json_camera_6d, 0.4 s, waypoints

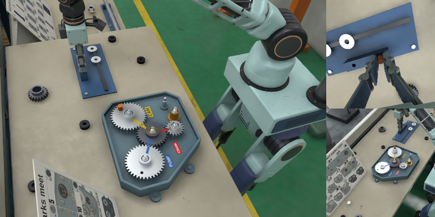R -284 -154 1119, -6 65 75, 29 74 -61, 13. Base. Camera 828, 7 -65 -75
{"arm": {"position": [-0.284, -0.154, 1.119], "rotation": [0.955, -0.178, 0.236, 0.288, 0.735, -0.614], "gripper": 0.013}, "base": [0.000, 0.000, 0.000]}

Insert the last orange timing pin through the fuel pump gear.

{"arm": {"position": [-0.276, -0.203, 1.052], "rotation": [0.950, -0.193, 0.244, 0.305, 0.733, -0.608], "gripper": 0.000}, "base": [0.000, 0.000, 0.000]}
